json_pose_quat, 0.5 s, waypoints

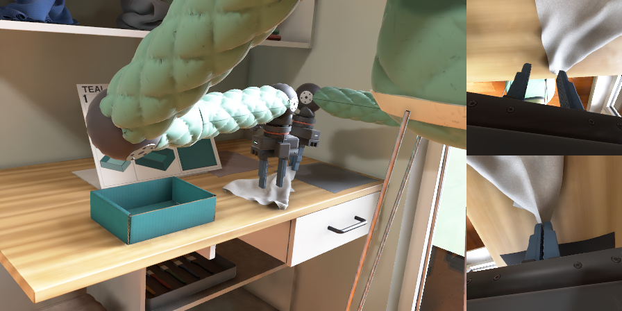R 625 -469 859, 3 16 -99, 99 -16 0, 2. L 551 -251 870, 0 0 -100, -39 -92 -1, 41. Base. Camera -83 670 1221, 62 -74 -25, -75 -65 7
{"right": {"position": [0.625, -0.469, 0.859], "rotation": [0.050, -0.759, -0.646, -0.062], "gripper": 0.002}, "left": {"position": [0.551, -0.251, 0.870], "rotation": [0.002, -0.980, 0.201, -0.001], "gripper": 0.041}, "base": [0.000, 0.000, 0.000]}

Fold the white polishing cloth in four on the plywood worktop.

{"right": {"gripper": 0.000}, "left": {"position": [0.573, -0.252, 0.885], "rotation": [0.001, -0.929, 0.369, 0.000], "gripper": 0.044}}
